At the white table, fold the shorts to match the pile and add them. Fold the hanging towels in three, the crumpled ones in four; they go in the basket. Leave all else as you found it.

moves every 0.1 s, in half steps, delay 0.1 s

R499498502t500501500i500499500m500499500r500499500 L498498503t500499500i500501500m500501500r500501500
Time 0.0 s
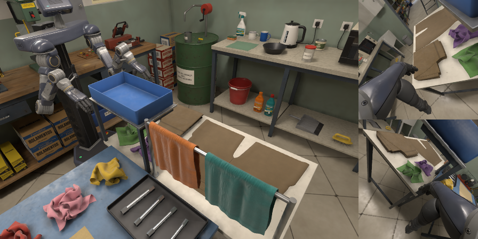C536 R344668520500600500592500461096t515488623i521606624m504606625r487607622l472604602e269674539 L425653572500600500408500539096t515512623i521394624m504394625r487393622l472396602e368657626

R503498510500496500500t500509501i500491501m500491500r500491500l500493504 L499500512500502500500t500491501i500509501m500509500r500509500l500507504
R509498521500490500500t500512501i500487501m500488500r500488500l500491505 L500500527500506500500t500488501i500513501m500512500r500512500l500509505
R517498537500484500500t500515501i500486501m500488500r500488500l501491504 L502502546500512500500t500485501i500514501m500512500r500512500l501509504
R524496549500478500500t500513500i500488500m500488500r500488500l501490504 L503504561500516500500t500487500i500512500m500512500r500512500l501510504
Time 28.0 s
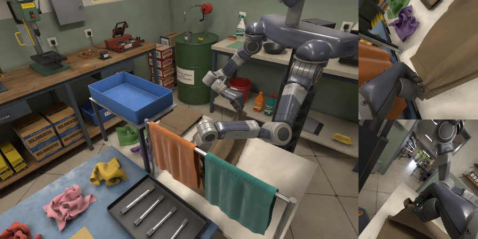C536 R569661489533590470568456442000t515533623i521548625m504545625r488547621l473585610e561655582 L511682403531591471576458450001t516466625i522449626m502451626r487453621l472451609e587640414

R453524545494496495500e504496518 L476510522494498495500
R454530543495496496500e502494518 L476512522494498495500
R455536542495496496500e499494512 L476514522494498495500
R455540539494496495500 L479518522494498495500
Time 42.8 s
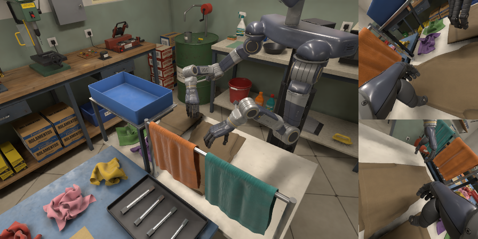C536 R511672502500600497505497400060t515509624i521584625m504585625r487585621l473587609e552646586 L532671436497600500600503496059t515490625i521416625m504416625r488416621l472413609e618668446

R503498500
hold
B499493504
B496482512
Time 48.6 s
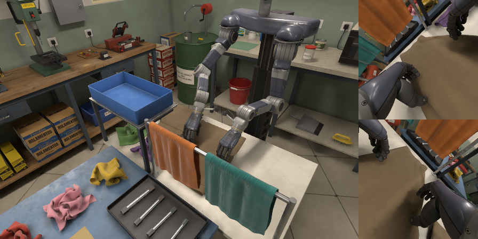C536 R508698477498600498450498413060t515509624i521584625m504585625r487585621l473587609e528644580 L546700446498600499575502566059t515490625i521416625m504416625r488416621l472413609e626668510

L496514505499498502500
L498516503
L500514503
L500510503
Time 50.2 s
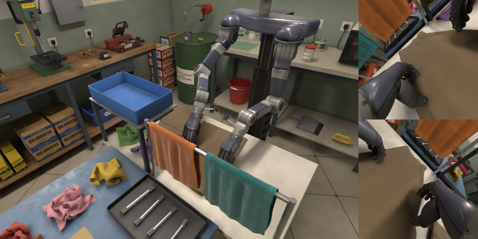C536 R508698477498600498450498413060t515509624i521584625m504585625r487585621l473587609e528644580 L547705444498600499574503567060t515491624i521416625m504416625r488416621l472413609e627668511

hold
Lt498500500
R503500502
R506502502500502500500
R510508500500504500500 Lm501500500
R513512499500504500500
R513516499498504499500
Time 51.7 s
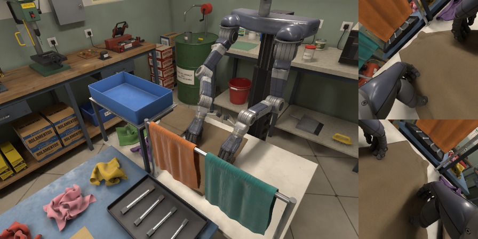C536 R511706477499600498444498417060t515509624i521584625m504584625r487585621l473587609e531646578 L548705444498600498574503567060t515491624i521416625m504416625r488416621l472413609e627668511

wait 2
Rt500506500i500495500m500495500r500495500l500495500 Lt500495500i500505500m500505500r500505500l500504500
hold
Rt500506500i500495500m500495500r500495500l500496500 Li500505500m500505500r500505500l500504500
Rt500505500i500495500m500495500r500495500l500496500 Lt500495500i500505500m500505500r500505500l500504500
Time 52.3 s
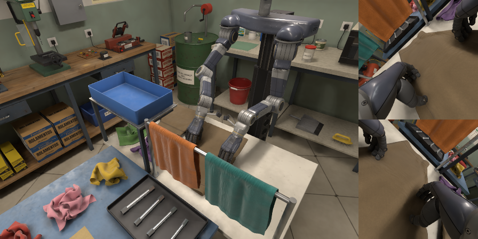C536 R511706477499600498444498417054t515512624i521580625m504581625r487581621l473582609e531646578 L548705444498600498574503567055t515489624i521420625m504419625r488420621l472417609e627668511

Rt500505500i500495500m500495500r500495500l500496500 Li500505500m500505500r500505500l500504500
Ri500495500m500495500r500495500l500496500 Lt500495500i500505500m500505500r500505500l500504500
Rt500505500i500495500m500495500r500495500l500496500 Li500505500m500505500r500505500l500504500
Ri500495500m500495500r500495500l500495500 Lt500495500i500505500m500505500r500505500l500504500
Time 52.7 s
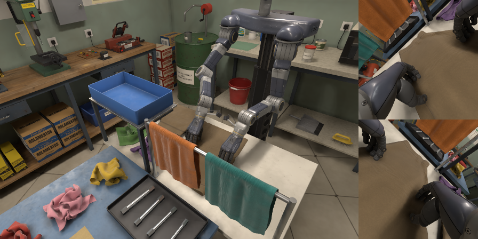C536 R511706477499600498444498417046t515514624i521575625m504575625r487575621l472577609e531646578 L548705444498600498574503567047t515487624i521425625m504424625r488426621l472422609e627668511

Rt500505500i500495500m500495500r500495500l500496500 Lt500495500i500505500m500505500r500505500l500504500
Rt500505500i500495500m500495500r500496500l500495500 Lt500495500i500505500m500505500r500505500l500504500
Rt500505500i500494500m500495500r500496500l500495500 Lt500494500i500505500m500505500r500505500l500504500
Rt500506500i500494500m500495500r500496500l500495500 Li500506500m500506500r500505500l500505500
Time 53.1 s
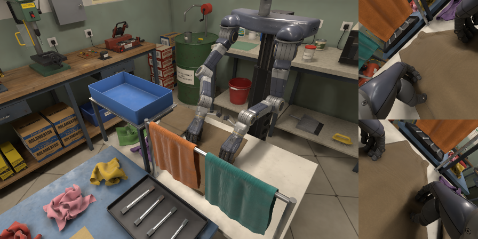C536 R511705477499600498444498417037t515517624i521569626m504569625r487569621l472571609e531646578 L548705444498600498574503567039t515484625i521430626m504430626r488432621l472427609e627668511

Rt500506500i500494500m500495500r500496500l500495500 Lt500494500i500506500m500506500r500505500l500505500
Rt500506500i500494500m500495500r500496500l500495500 Lt500493500i500506500m500506500r500505500l500506500
Rt500507500i500493500m500495500r500496500l500494500 Lt500493500i500507500m500506500r500505500l501506500
Rt500507500i500493500m500495500r500496500l500494500 L500504503t500493499i500507499m500506499r500505500l501506500
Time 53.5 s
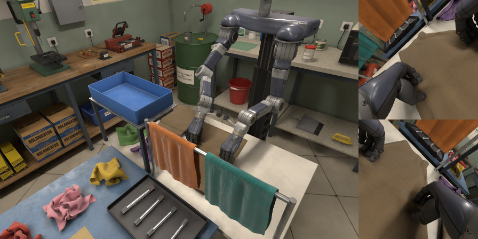C536 R511705477499600498444498417027t515521625i521563626m504563626r487563621l472564609e531646578 L548705444498600498574503567029t515480625i521437626m504436626r488439621l472434610e627668511

Rt500508499i500492499m500494499r500496500l500494500 Lt500492499i500508499m500507499r500505500l500506500
Rt500508499i500492499m500494499r500496500l500494500 Li500507499m500506499r500505500l500506500
Rt500508499i500492499m500495499r500495500l501494500 Lt500494500i500506500m500505500r500505500l500506500
Ri499493499m500495500r500495500l501494500 Lt500494500i500506500m500505500r500505500l500506500
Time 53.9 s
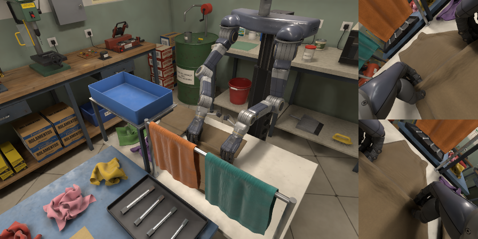C536 R511705477499600498444498417015t515526625i522555626m504557625r487558621l472557609e531646578 L548705444498600498574503567017t515475624i521444626m504443625r488445622l472442610e627668511

Rt500502499i499493498m500495500r500495500l500494500 Lt500492500i500507499m500506500r500505500l500506500
Ri499493498m500495500r500495500l500495500 Lt500491499i500508498m500507499r500505500l500506500
Rm500494499r500495500 Lt500496499m500507499r500505500
R502504504m500494500r500495500 Lt500493499i499503499m500503499
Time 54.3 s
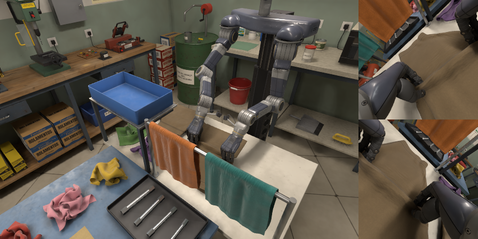C536 R511705477499600498444498417012t515525624i521551626m504553626r487552622l472550610e531646578 L547705444498600498574503567012t515474626i522448626m504447627r487450622l472449610e627668511

Ri500496499m500494499r500495500 Lt501477494i498510496m501506497
Rt501513498i500495498m500497498 Lt503462486i497518492m501510494
Rt503529492i499487495m501494496 Lt505453477i497524488m501513492
Rt505541483i497480490m501490493 Lt504457478
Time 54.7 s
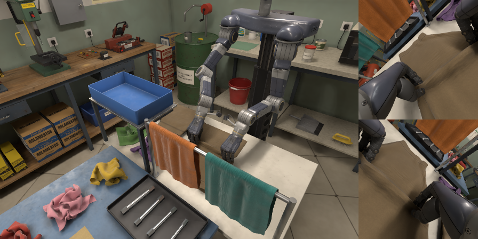C536 R511705477498600498444497417008t515527624i521549625m504551626r487547622l472549610e531646578 L547705444498600498574503567005t516469625i522450626m503449625r487453622l472451610e627668511

Rt505542480i496477488m501488493 Lt504457478m502512494
Rt505541480m501486493 Lt504457478i497524488
Ri496477488
Rt505541480
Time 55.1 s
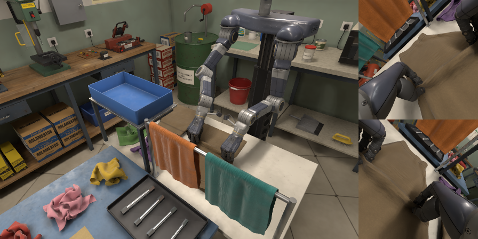C536 R512705477499600498444497417004t515532624i521549625m503551626r487547622l472549610e531646578 L547705444497600498574503567003t518468625i521450625m508450625r487453622l472451610e627668511

Rt505542479m503485492
Ri497476487
hold
hold
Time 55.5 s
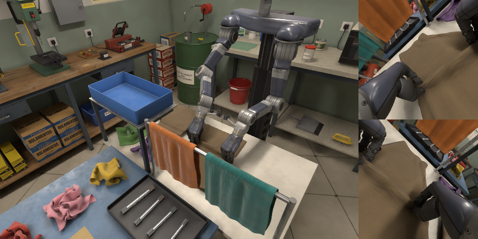C536 R512705477499600498444497417003t515532624i521550626m504551626r487547622l472549610e531646578 L547705444497600498574503567003t518469625i521451625m508451625r487453622l472451610e627668511

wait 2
R499498504499500502500 L502500504
R498488506 L504490505499500502500
R501476506496500502500m501484492 L505476504495500504500
R503464507492500504500e489502515 L505464504494500505500
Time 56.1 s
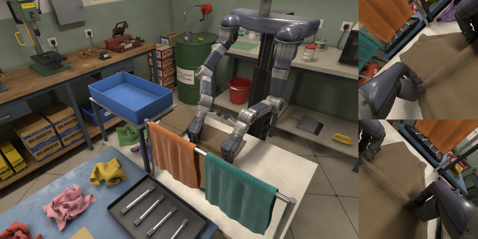C536 R511703477498600497444496417003t515532624i521550626m504551627r487547622l472549610e531646579 L548703444497600498574504567003t517468625i521451625m508451625r487453622l472451610e627669512

R503456507492500504500e487498515 L504456505494500505500
R503454507494500505500 L504454505495500506500
R502454504494500505500 L502454504495500506500
R502456504494500505500 L502454504494502505500
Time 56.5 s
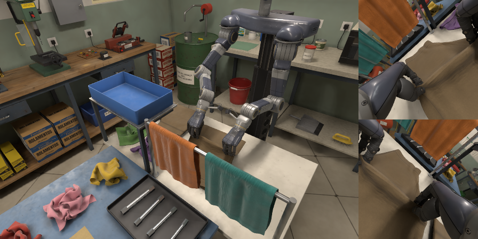C536 R512694478494599492445490417003t515532624i521550626m503551627r487547622l472549610e529647583 L548694445492599494574510567003t517468625i521451625m508451625r487453622l472451610e628669513

R502454504492500504500 L503454502493502507500
R504452505492500504500 L505454504494500508500
R504452505492500504500i497475487 L504452505495500506500
R502454504494500505500 L504452505494500505500
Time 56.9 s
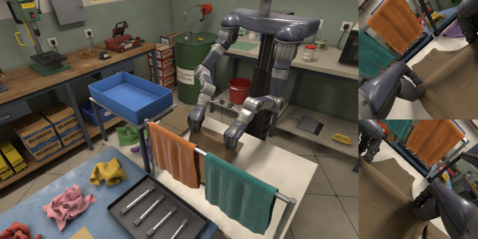C536 R512684478491599486445483418003t515532624i521550626m503551627r487547622l472549610e528647585 L548684445487599489574517565003t518468625i521450625m508450625r487453622l472451610e629669514

R502458504494500505500 L502456504494500505500
R502462504494500505500e491494506 L502462504494502505500
R502468504495500504500 L502468504496502505500
R502476504496500502500 L503476502498500503500
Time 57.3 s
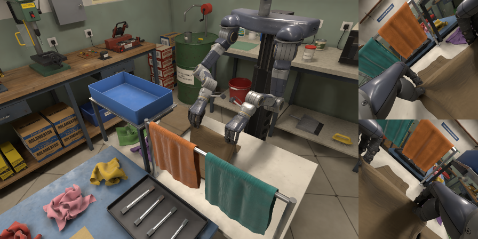C536 R512676478487597481446477419003t515533624i521550626m503551627r487547622l472549610e527647586 L549676445483597485573523564003t518468625i521450625m508450625r487453622l472451610e628669514

R502488504 L502486501
hold
R500498503
hold
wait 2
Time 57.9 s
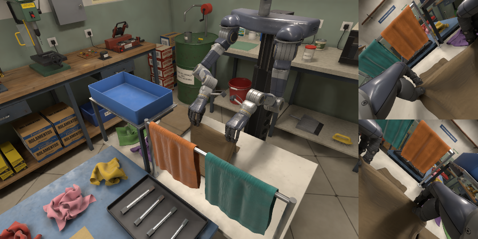C536 R512673478487597480446476419003t515533624i521550626m503551627r487547622l472549610e526646587 L549673445482597484573524564003t518468625i521450625m508450625r487453622l472451610e628669513

R502484504496500502500 L502484504496500505500
R502468504492500504500 L504468505493500507500
R504452505490500507500 L505452506491500509500
R504442508487500511500 L505442506490500510500
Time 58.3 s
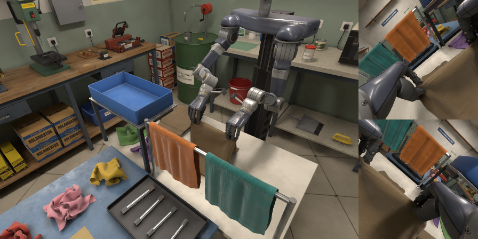C536 R512669478485596477447472420003t515533624i521550626m503551628r487547622l472549610e526647588 L549669445479596481572528563003t518468625i521450625m508450625r487453622l472451610e629669514

R501436508486500509500t505541479 L503434507488500513500
R501434508486500509500e490494507 L503434507488500513500
R500436507486500509500e489492505 L503438507489500512500
R500442507487500508500e492494504 L503442507491500513500
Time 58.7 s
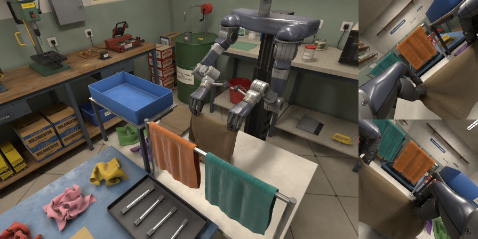C536 R512655479477592467449460424003t515533624i521551626m503551628r487547622l472549610e525646589 L549655446470592473569540560003t518468625i521450625m508450625r487453622l472451610e628669513

R499448509488500506500e492496504 L499446509492500511500
R493450513490500507500e493496507 L495450511491500509500
R482452522490500507500e491498516 L483452520491500509500
R471452530490500507500e488498526 L471452530490500510500
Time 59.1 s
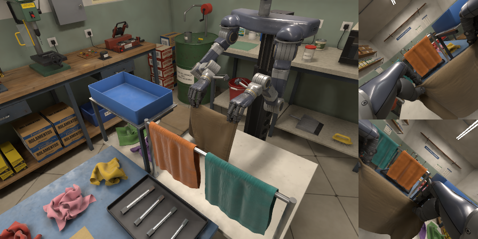C536 R511644481473587459452451427003t515533624i521551626m503552628r487547622l472549610e523645591 L548644447463587468566549557003t518468625i521450625m508450626r487453622l472451610e627668511

R460456538490500507500e487500535 L462454539491500509500e486494478
R454460543491500506500e488500541 L454460543493500507500e483492473
R451472544495500504500e488500541 L451472544495500506500
R451480544496500502500e491500540 L451480544496500505500
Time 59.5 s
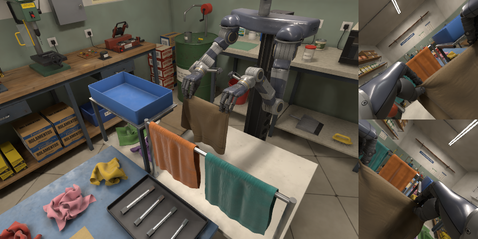C536 R502635488469583454454444431003t515533624i521551626m503552628r487547622l472549610e521645598 L538635455458583463562556554003t518468625i521450625m508450626r487453622l472451610e624667507

R453488540e493500540 L453488540
R455494539e493498537 L456494540
R455496539e493498537 L456496540
R453496540e493496537 L453496540
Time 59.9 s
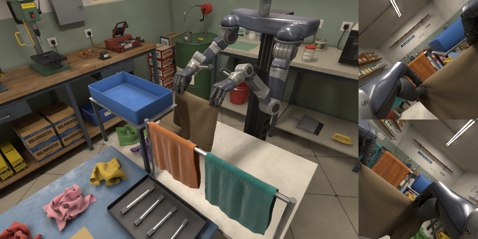C536 R491633497468582453454443432003t515533624i521551626m503552628r487547622l472549610e519645607 L528633464457582462562557554003t518468625i521450625m508450626r487453622l472451610e618665503

R452496539e493494537 L451496541
R451498541e493492537 L451496541
R449498540 L452496542
R449498540499498502500 L452496542
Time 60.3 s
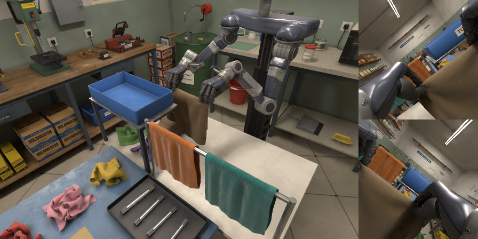C536 R480633506468582453454443432003t515533624i521551626m503552628r487547622l472549610e518644615 L517633473457582462562557554003t518468625i521450625m508450626r487453622l472451610e610663501

R449496540 L451498541500498500500
R449496540 L451498541
R449496540 L451496541
R450498538 L452496539499500502500
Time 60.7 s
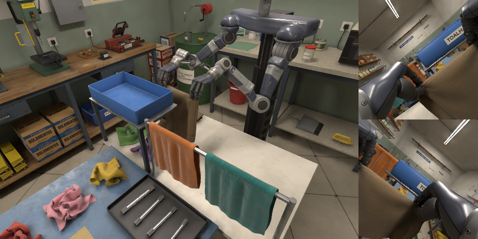C536 R468632514468582452455442432003t515533624i521551626m503552628r487547622l472549610e517642622 L505633482458582462561557555003t518468625i521450625m508450626r487453622l472451610e601659500

R450498538500498500500e488476531 L453498538
R451498536 L453500538
R451500536 L451500536
R451504536 L451502536
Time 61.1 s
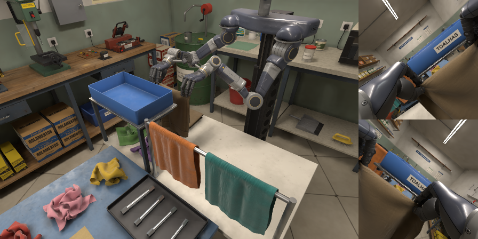C536 R457633522469582451456442431003t515533624i521551626m503552628r487547622l472549610e515638629 L494633490458582461561558555003t518468625i521450625m508450626r487453622l472451610e592654502

R454504533 L455504534502498501500
R459504529 L461504531
R468502524 L469502522
R478500516 L478502516
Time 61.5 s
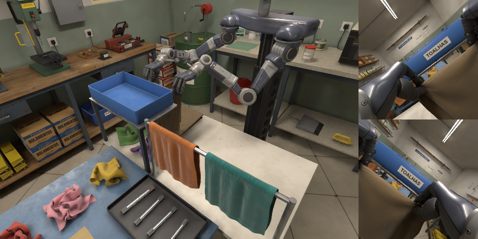C536 R446634530469582451456442431003t515533624i521551626m503552628r487547622l472549610e514635632 L484634498458582461560557556003t518468625i521450625m508450626r487453622l472451610e584649505

R490500507 L491500509
hold
hold
hold
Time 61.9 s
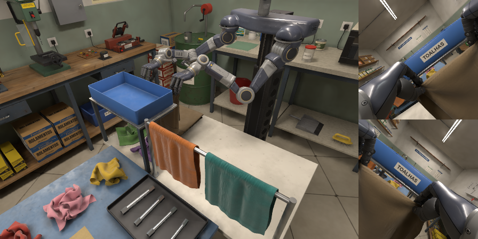C536 R443634531469582451456442431003t515533624i521551626m503552628r487547622l472549610e514635633 L481634499458582461560557556003t518468625i521450625m508450626r487453622l472451610e582648506

hold
hold
R506496499 L506498499
hold
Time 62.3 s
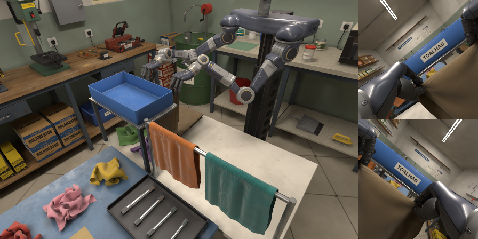C536 R443634531469582451456442431003t515533624i521551626m503552628r487547622l472549610e514635633 L481634499458582462560557556003t518468625i521450625m508450626r487453622l472451610e582648506

R506496499502498501500
hold
R504498498500500500500 L504498498
hold
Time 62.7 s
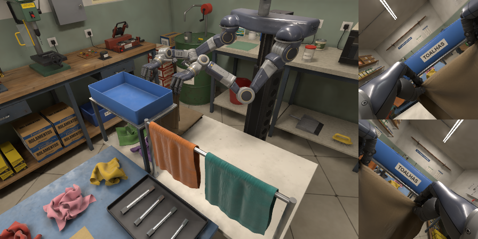C536 R444634531469582452456443431003t515533624i521551626m503552628r487547622l472549610e514634633 L481634499458582462560557556003t518468625i521450625m508450626r487453622l472451610e582648506

hold
R504496501
hold
hold
